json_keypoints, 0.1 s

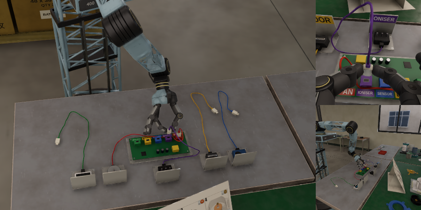R 655 98 96, 78 -21 -58, -26 -97 0, 13, tips 0 -20 175, 30 95 176, 0 16 176, -30 102 174. Camera 1680 -547 1569, -59 33 -74, 45 89 4
{"arm": {"points": [561.3, 123.6, 166.1, 659.7, 113.7, 96.3, 651.2, 82.2, 96.4], "thumb": [0.0, -20.2, 174.7], "index": [30.3, 95.2, 175.7], "middle": [0.0, 15.8, 175.6], "ring": [-30.3, 101.5, 173.8]}}

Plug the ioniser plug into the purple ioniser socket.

{"arm": {"points": [560.4, 125.1, 148.4, 660.9, 107.6, 84.4, 655.5, 88.1, 84.5], "thumb": [0.0, -0.4, 166.6], "index": [30.3, 95.6, 175.6], "middle": [0.0, -14.4, 160.2], "ring": [-30.3, 101.2, 174.0]}}
